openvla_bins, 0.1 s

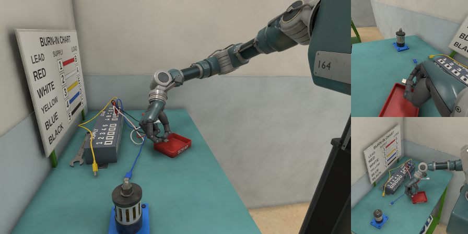R -42 81 648, 35 94 5, -63 27 -73, 4, tips 18 32 107, 18 57 110, 7 45 63, -10 43 56, -22 42 51. Base. Camera 1194, 4 -92 -39

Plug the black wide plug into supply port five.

128 126 127 128 128 128 0 128 128 128 128 128 128 128 128 128 128 128 128 128 128 128 128 128 128
